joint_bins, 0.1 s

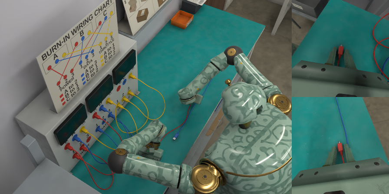R joints 118 20 -127 106 -143 117 -59, 519 -231 18, 17 -65 -74, -96 -27 1, 25. L joints 109 36 -117 118 -139 136 -34, 391 273 17, -28 61 -74, 91 41 0, 25. Torso joints 176. Base. Camera -68 706 1369, 45 -43 -78, -69 -72 0

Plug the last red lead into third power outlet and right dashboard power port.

128 128 128 127 128 128 128 0 128 128 128 127 128 128 128 0 128 128 128 128
